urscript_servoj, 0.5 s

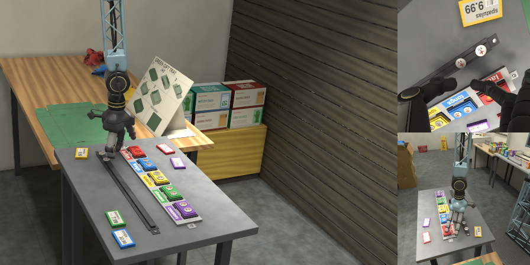R joints 16 69 1 105 13 4 -68, 620 -150 44, 3 2 -100, 78 63 4, 25, tips 0 -25 158, 30 124 158, 0 23 160, -30 124 158. Torso joints 877. Camera -317 -1491 846, 65 65 -39, 73 -68 10
servoj([0.2831, 1.2074, 0.0100, 1.8316, 0.2214, 0.0777, -1.1808])
rq_move(213)
set_thumb([0.000, -0.025, 0.158])
set_index([0.030, 0.124, 0.158])
set_middle([0.000, 0.023, 0.160])
set_ring([-0.030, 0.124, 0.158])
set_torso([0.877])

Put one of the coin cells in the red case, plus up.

servoj([0.2766, 1.2235, 0.0278, 1.8800, 0.1889, 0.0202, -1.2055])
set_index([0.030, 0.125, 0.157])
set_ring([-0.030, 0.124, 0.157])
